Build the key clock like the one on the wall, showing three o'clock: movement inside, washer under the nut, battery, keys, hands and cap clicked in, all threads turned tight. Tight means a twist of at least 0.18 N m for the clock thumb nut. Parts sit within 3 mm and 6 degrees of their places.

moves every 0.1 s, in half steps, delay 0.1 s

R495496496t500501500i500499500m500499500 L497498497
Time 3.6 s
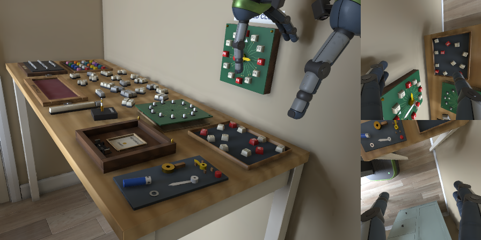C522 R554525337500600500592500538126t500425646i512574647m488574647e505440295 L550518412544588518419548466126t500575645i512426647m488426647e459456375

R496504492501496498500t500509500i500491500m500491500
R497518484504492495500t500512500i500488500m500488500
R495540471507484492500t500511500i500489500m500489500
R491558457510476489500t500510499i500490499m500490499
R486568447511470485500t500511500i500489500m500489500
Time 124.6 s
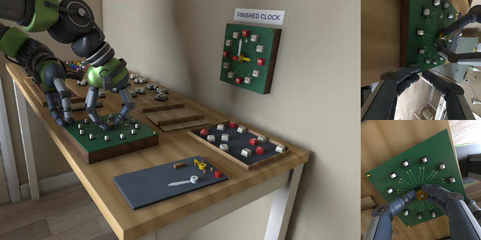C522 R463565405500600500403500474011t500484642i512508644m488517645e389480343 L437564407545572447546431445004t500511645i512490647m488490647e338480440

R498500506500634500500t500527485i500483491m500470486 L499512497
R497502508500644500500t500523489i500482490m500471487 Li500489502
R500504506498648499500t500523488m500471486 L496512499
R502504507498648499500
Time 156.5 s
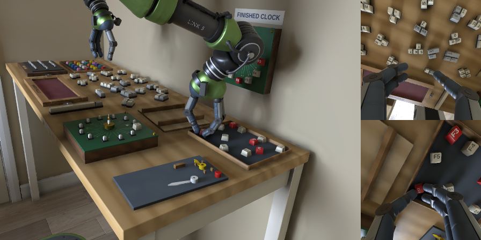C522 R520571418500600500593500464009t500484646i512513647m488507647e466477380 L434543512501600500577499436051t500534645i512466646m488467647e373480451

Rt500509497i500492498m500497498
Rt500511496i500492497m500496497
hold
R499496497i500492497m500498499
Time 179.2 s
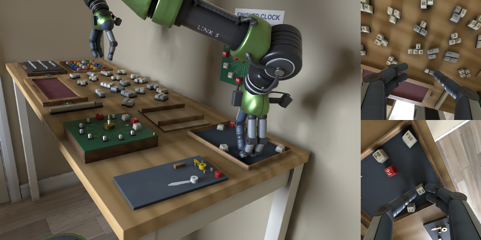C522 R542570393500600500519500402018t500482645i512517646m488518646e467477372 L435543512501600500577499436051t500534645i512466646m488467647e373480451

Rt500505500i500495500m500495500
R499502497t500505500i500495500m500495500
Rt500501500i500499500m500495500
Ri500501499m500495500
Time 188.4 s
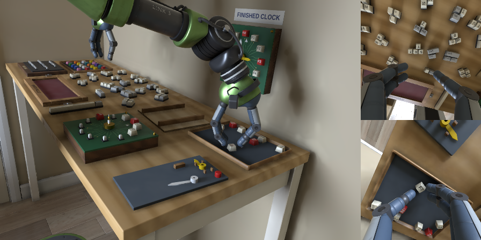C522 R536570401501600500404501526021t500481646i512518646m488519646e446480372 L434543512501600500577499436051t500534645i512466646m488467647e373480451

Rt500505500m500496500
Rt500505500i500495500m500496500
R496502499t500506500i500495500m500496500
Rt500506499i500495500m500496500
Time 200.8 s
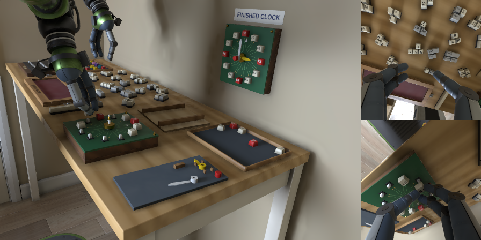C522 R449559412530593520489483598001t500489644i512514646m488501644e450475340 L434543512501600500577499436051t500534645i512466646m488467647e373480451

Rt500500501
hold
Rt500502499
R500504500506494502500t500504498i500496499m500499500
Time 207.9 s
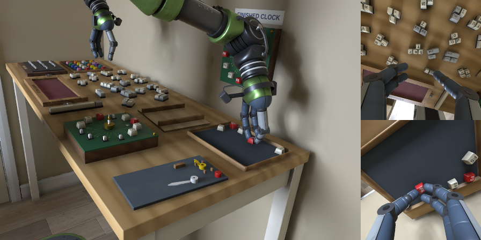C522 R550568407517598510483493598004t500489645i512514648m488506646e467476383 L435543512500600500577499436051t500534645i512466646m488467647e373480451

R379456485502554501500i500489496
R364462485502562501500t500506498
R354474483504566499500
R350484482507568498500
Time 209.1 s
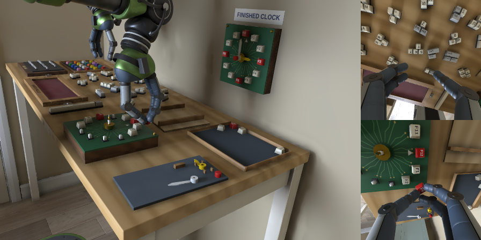C522 R482557399524597496579483559001t500490645i512514647m488502644e425477352 L434543512501600500577499436051t500534645i512466646m488467647e373480451

R356500482501566511500
R370504485496560511500
R401510488495546509500
R432514490498532506500
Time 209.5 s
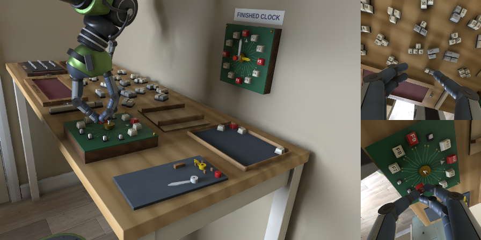C522 R457557396517598489596486525001t500490645i512514647m488502644e422472337 L434542512501600500577499436051t500534645i512466646m488467647e373480451

R464514494499518504500
R484508499t500505499m500501501
Rt500502500i500491497m500503502
Rt500501500i500492497m500504502
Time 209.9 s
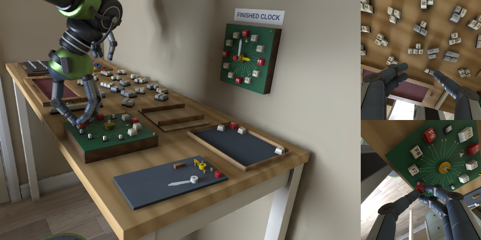C522 R449559395513598485599488511001t500490645i512514647m488502644e425471332 L434543512501600500577499436051t500534645i512466646m488467647e373480451

Rt500502499
R498500499502498501500t500504498m500501500
R498504499503490497500t500506497m500499499
R498510499504484493500
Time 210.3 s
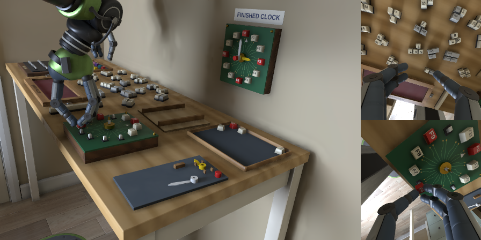C522 R448559395513598485599489510004t500488646i512513647m488506646e425471332 L434543512501600500577499436051t500534645i512466646m488467647e373480451

R498514499t500505498i500492497
R498516499501492496500
R498514499
R498514499
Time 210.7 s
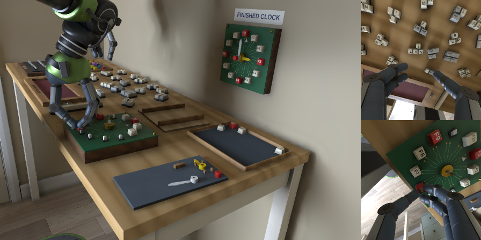C522 R448561395517598488597486517003t500489645i512513647m488505645e427470331 L434543512501600500577499436051t500534645i512466646m488467647e373480451

R498514499
R500514500
R500514500
R500512500i500491497
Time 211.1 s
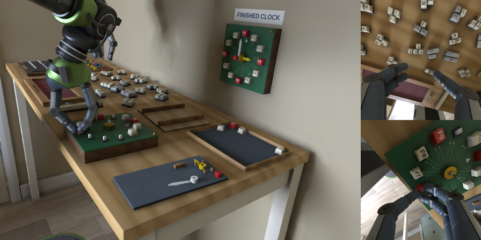C522 R448564395517598488597485518003t500489645i512514647m488505645e428471332 L434543512501600500577499436051t500534645i512466646m488467647e373480451

Rt500506498i500489496m500498500
R500508500t500507498i500488496m500497499
Rt500508497i500487495m500497499
Rt500509497i500486495m500497499
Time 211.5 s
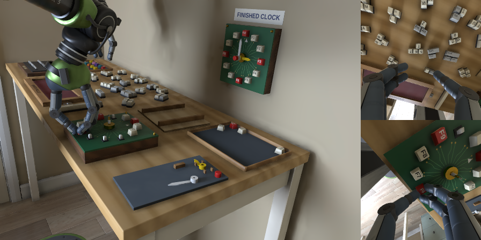C522 R448564395517598488597485518002t500490645i512514647m488503645e428471332 L434543512501600500577499436051t500534645i512466646m488467647e373480451

Rt500510496i500484494m500497498
R501506498t500507497i500488496m500498499
R501496498t500502499i500496499m500500499
R503482499t500499500i500501500m500502501
R513468500500496500500t500498500i500502500m500504501
R527456501498490499500t500497500i500503500m500505501
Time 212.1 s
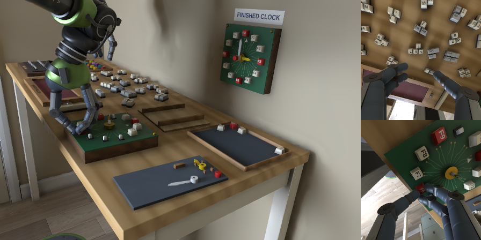C522 R448564395517598488597485518001t500490645i512515647m488501643e427471331 L434543512501600500577499436051t500534645i512466646m488467647e373480451

R558454502499476496500t500496500i500505500m500505501
R588456502501462490500t500489501i500510500m500516502
R619464503498450487500t500490501i500506500m500516502
R636472503495444484500
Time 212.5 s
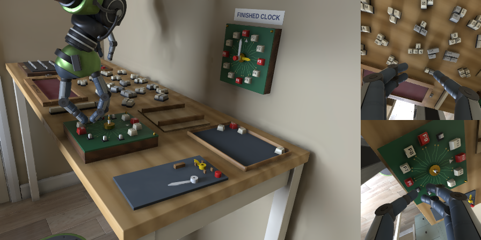C522 R457556395520598491594483529013t500484645i512520647m488509645e423471334 L434542512501600500577499436051t500534645i512466646m488467647e373480451

R645484506490440484500t500496500m500507501
R648492505486440485500
R650498505485438489500i500500499m500502500
R652502504484438491500
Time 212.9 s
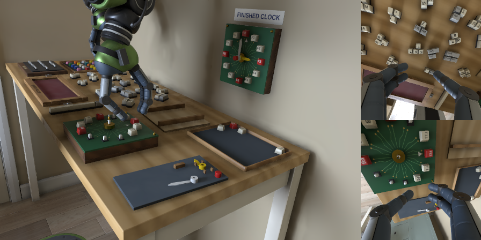C522 R481553396530595496577478559029t500476646i512523647m488522647e421475347 L434543512501600500577499436051t500534645i512466646m488467647e373480451

R652502504485438495500
R652502504484438497500
R652502504487438496500
R652504504492436493500
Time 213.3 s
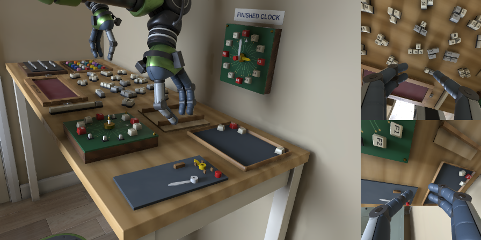C522 R507553397534594500550482585030t500476645i512523646m488523646e430479360 L434543512501600500577499436051t500534645i512466646m488467647e373480451

R651504503495436490500
R651506503497436489500
R649512503498438487500
R649522503500440487500
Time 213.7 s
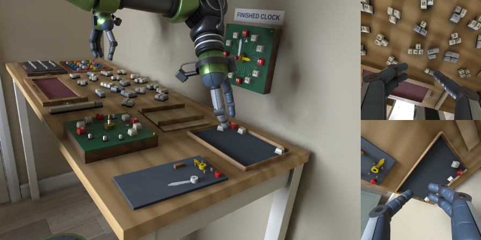C522 R533554397535593509515484598030t500476645i512523646m488523646e441480370 L435543512501600500577499436051t500534645i512466646m488467647e373480451

R640530502500442487500
R628536502502446488500
R596536502501458490500
R565532502503472492500
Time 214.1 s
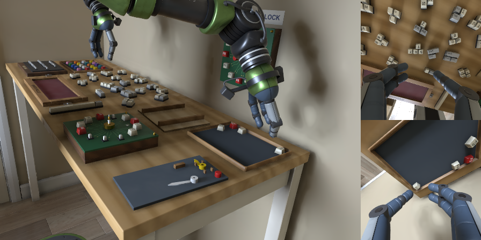C522 R554558398536591520485484598030t500476645i512523646m488523646e456479375 L435543512501600500577499436051t500534645i512466646m488467647e373480451

R531522502
R512510502
hold
hold
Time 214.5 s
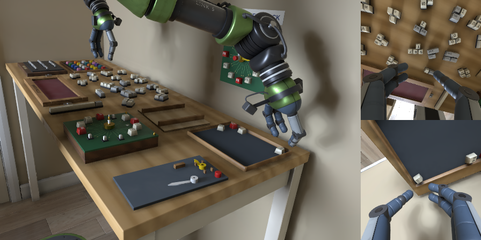C522 R565563398535590527469484594030t500476645i512523646m488523646e463478376 L435543512501600500577499436051t500534645i512466646m488467647e373480451

hold
hold
hold
R497504503
R494510506
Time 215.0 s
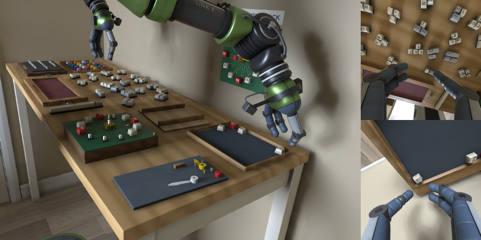C522 R566563398535590527469484594030t500476645i512523646m488523646e464478377 L435543512501600500577499436051t500534645i512466646m488467647e373480451

R494520506
R494524504
R494520506
R489510509
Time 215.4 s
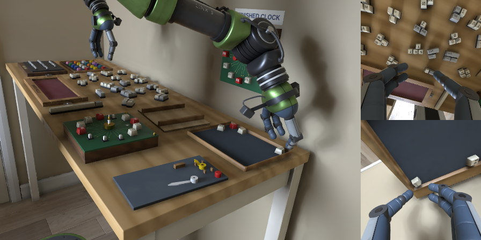C522 R565566399535590527469484594030t500476645i512523646m488523646e465478377 L435543512501600500577499436051t500534645i512466646m488467647e373480451

R482504515
R477502518
R474500521
R477498520
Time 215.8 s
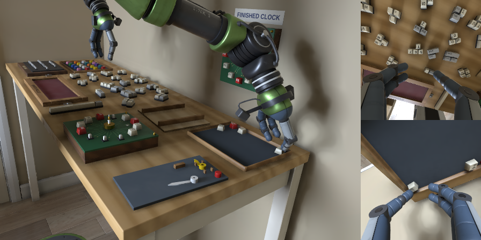C522 R563568402535590527469484594030t500476645i512523646m488523646e464478378 L435543512501600500577499436051t500534645i512466646m488467647e373480451

R485492512
R496486501
R503482492500508500500
R506482487500516500500
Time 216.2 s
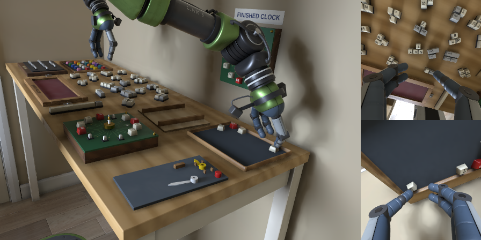C522 R560567404535590527469484594030t500476645i512523646m488523646e461478377 L434543512501600500577499436051t500534645i512466646m488467647e373480451

R507486485500526500500
R507492485500528500500
R504496489500522500500
hold
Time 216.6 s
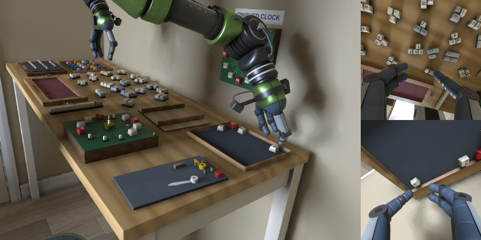C522 R562565402538590522480484597030t500476645i512523646m488523646e462478378 L435543512501600500577499436051t500534645i512466646m488467647e373480451

hold
hold
R501506498500524500500t500504500i500496500m500496500
R503512497500544500500t500505500
